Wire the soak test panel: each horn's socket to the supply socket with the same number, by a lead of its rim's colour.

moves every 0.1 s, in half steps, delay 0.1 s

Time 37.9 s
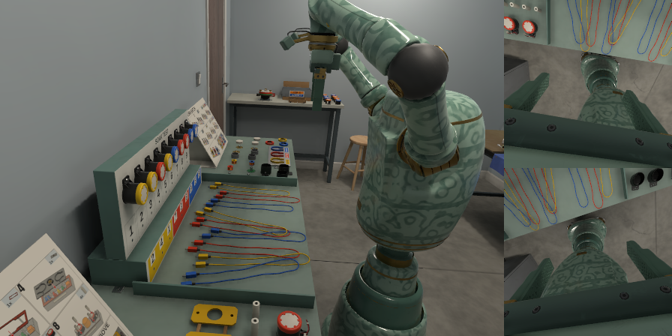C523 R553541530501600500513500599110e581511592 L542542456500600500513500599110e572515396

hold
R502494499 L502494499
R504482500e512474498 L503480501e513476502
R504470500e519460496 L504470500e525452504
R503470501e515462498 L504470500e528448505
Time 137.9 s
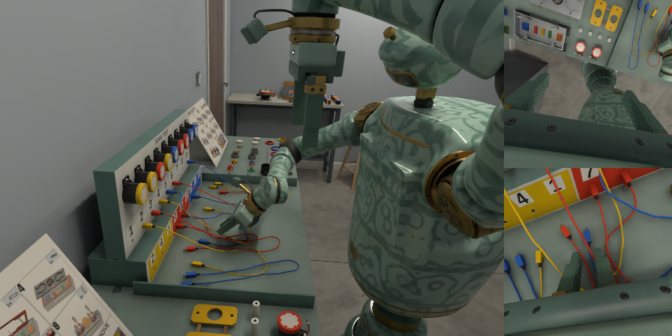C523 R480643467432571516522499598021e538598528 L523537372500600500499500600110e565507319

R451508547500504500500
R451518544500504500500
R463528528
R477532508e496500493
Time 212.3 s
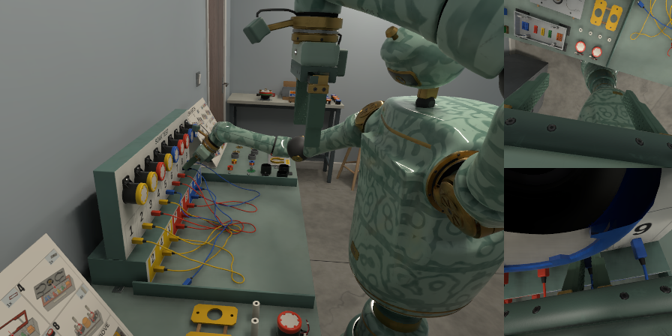C523 R438631552431572504505500600012e547599538 L523537373500600500499500600110e565506319

hold
hold
hold
R502498499500500500510
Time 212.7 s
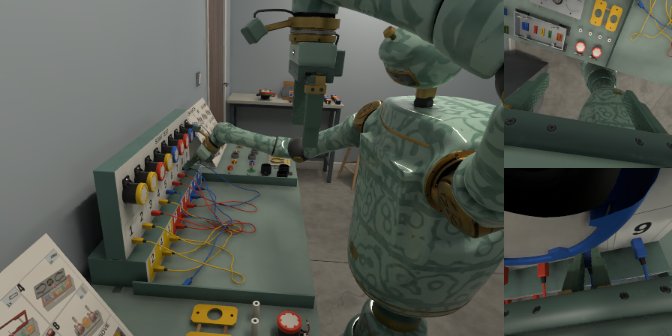C523 R438631552430571504505500600012e548600538 L523537373500600500499500600110e565506319

R503498501500500500509
R506494499
R524482498
R548472496
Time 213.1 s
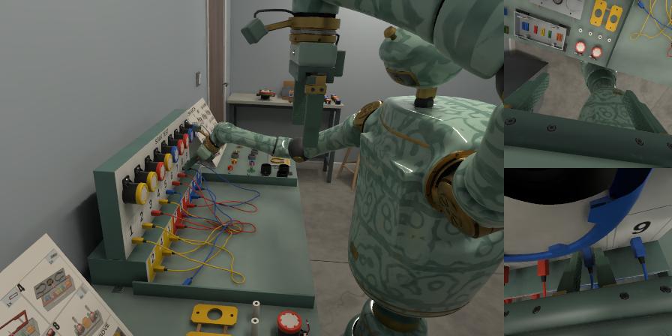C523 R439630552430571504505500600021e550600539 L523537373500600500499500600110e565506319

R578480488500498500500
R596496471500492500500
R578508435499480498500
R547512400499468498500
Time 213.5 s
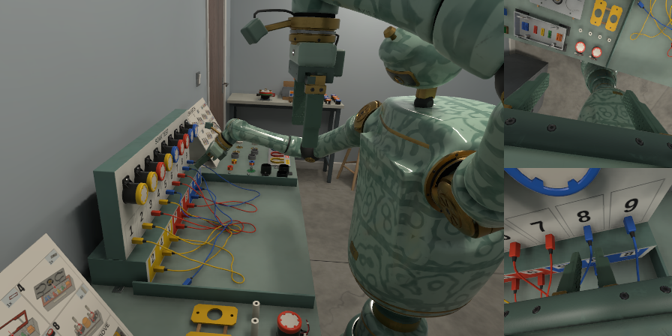C523 R455627548429571502502500600021e566602548 L523537373500600500499500600110e565506319

R521512380499462498500e511520491
R512512376499460498500
R509512373499460498500
R509510378500462500500
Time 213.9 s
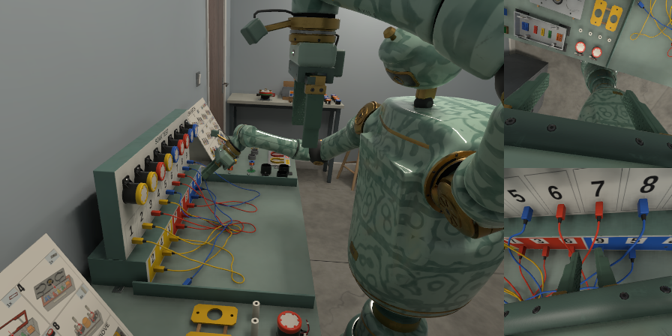C523 R460630521433571481473500596021e566606545 L523537373500600500499500600110e565506319

R510510375500460500500
R511510377499460498500
R511510377499460498500e469520462
R511510378500462500500
